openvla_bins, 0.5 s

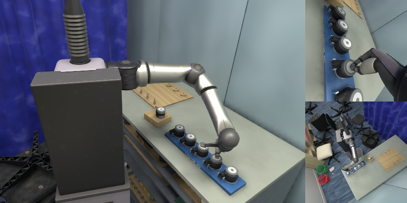R 279 235 973, -3 86 51, 25 -48 84, 0, tips 8 36 104, 14 41 105, 5 38 54, -8 36 48. Base. Camera 763, 4 -86 -51

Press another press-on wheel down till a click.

108 93 145 129 107 117 0 128 128 128 128 128 128 128 128 128 128 128 127 128 128 128
